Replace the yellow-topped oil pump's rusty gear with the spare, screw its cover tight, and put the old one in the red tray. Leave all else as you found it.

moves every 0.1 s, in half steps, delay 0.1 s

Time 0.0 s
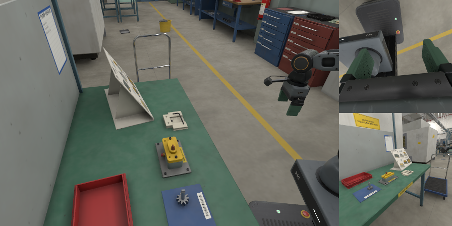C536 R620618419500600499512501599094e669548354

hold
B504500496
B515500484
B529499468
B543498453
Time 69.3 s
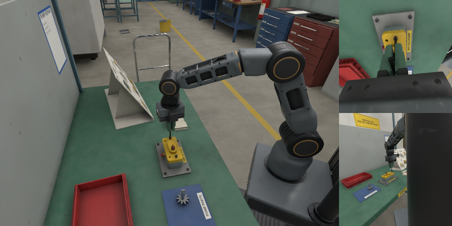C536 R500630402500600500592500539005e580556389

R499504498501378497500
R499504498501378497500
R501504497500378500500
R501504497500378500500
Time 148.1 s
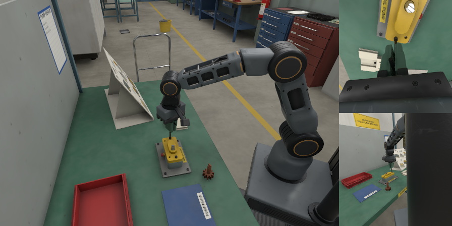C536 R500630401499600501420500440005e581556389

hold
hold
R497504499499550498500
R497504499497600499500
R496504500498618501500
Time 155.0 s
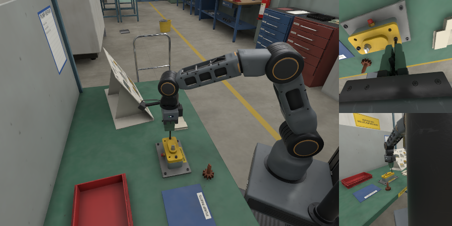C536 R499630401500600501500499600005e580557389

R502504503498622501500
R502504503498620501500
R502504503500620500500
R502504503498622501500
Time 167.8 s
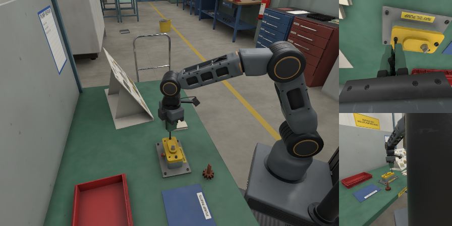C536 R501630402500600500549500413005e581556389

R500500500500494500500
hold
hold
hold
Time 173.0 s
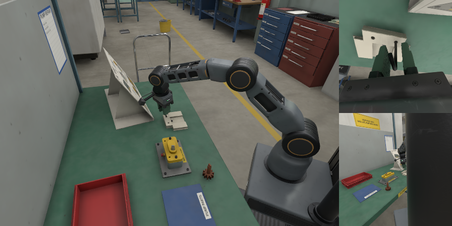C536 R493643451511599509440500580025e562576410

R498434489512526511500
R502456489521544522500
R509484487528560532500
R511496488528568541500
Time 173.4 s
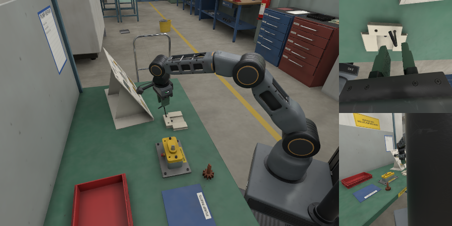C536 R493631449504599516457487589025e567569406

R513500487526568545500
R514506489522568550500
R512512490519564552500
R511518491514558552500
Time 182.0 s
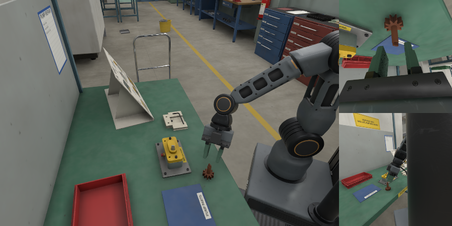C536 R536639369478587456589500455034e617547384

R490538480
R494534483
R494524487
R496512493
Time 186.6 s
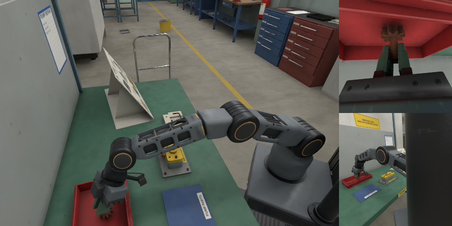C536 R447646329461587470562500421013e548592365

hold
hold
R500500500500500500519
hold
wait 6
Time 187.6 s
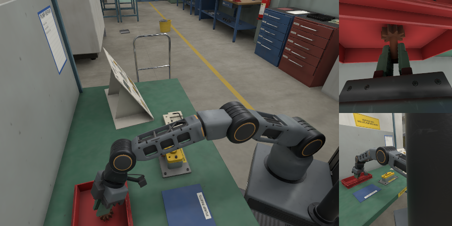C536 R447647329461587470562500421013e548593365

hold
hold
hold
hold
R505472504
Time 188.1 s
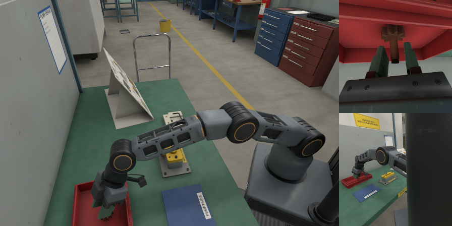C536 R447647329461587470562500421032e548593365

R509442506500500500540
R521412510500500500540
R529400512499500498540
R542400514499500498540
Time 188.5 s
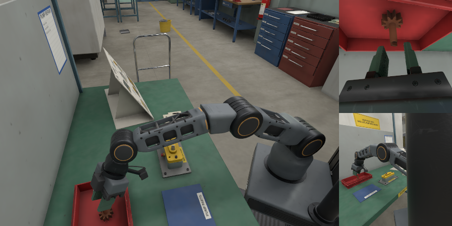C536 R449637330461587470562500421034e551587366

R549414514500500500540
R544438510500500500540
R530458507500500500533
R514480503
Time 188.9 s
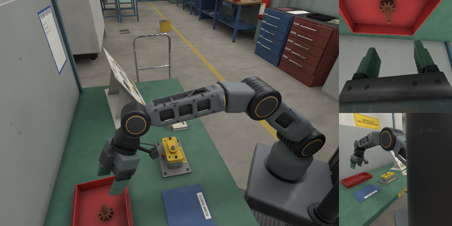C536 R458618333460586469561500421070e560573369

hold
hold
hold
hold
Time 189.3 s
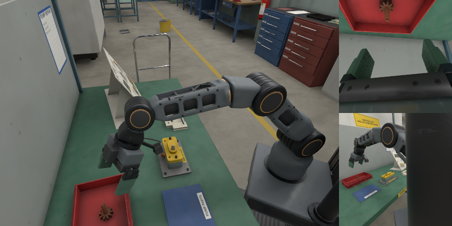C536 R460615333461587469562500421094e562571369

hold
hold
hold
hold
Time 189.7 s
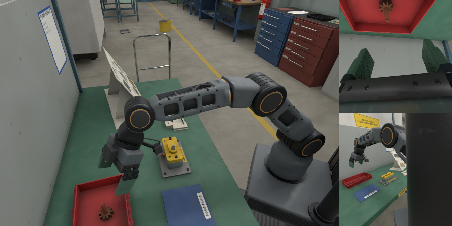C536 R460615333461587469562500421094e562571369

hold
hold
hold
hold
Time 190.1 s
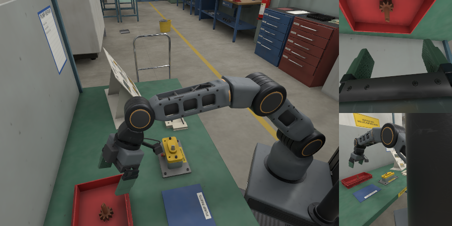C536 R460615333461587469562500421094e562571369

done
